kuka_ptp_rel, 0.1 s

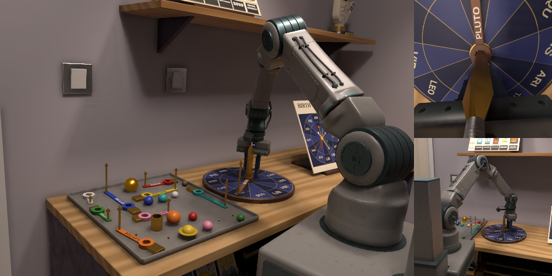R joints 17 47 -22 94 24 44 17, 530 -291 36, 0 2 -100, 92 38 1, 25. Torso joints 508. Base. Camera -127 722 423, 64 -74 -22, -75 -66 6

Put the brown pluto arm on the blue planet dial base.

PTP_REL {A1 -0.05, A2 -0.05, A3 -0.01, A4 0.11, A5 -0.01, A6 -0.17, A7 -0.02}
GRIP(1.0)
